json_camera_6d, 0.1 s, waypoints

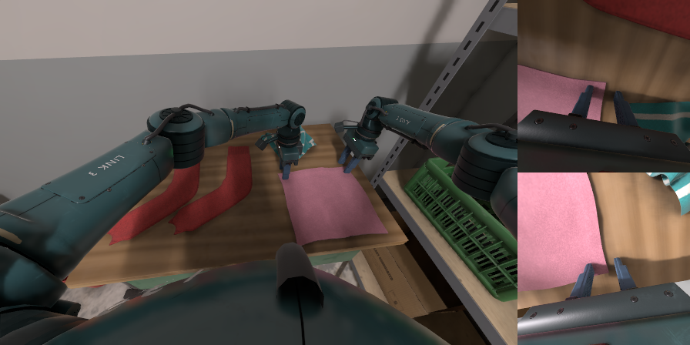R 298 -25 673, -17 70 69, -11 -71 69, 38. L 86 -5 658, 1 71 70, -11 -70 71, 38. Base. Camera 1294, 0 -68 -73
{"right": {"position": [0.298, -0.025, 0.673], "rotation": [-0.979, -0.044, -0.199, -0.109, -0.712, 0.693], "gripper": 0.038}, "left": {"position": [0.086, -0.005, 0.658], "rotation": [-0.994, 0.084, -0.076, -0.113, -0.695, 0.710], "gripper": 0.038}, "base": [0.000, 0.000, 0.000]}

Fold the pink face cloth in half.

{"right": {"position": [0.298, -0.024, 0.674], "rotation": [-0.977, -0.039, -0.211, -0.121, -0.709, 0.694], "gripper": 0.038}, "left": {"position": [0.085, -0.003, 0.659], "rotation": [-0.993, 0.087, -0.080, -0.118, -0.696, 0.708], "gripper": 0.038}, "base": [0.000, 0.000, 0.000]}
